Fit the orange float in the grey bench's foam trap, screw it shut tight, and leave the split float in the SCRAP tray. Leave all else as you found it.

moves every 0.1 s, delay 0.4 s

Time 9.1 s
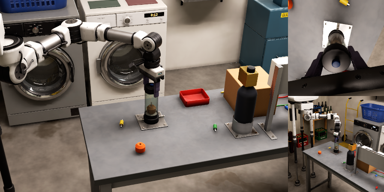C531 R507720617500600500433500574058e425665652

R499500501499445501500
R499500501499445501500e498501501
R499500501499444501500
R499500501500444501500
R498500501499444501500
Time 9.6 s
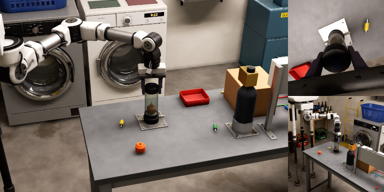C531 R508720617501600500402501482058e425664652

R498500501499444501500
R498500500499444501500
R498500500499445501500
R498500500499445501500e498499501
R498500500499444500500
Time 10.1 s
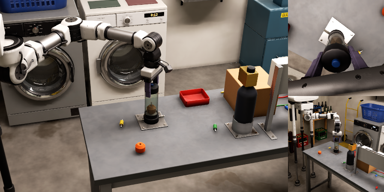C531 R508720617501600501463501407058e425663652

R498500499499444500500
R498500499499444500500
R498500499499445500500
R499500499499445500500
R499500499499444499500e498499501
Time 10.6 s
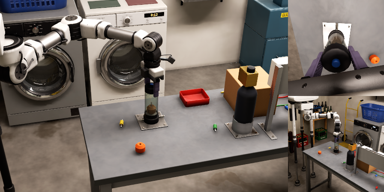C531 R508720618500600501559501419058e425661652

R499500499499444499500
R499500499499445499500
R500500499499448499510
R500500499500467499500
R500500499500487499500
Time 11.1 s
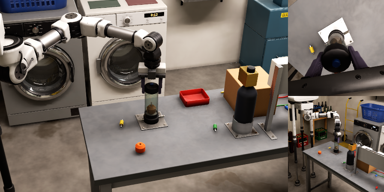C531 R508720618500600501600500507058e425659651

hold
hold
hold
R500500500500504500500
R500500500500524500500
